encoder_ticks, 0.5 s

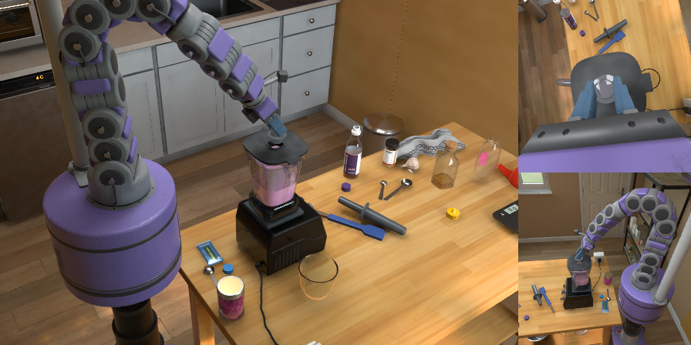R joints 25 -2 -1 34 43 8 116, 442 -108 461, 54 3 -84, 6 -100 -1, 30. Torso joints 346. Base. Camera -203 -1202 1241, 38 71 -59, 88 -47 1
2328,2028,2040,2440,2539,2139,3370,30,346,0,0,2048

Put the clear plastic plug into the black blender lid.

2324,2032,2054,2445,2535,2125,3357,0,346,0,0,2048
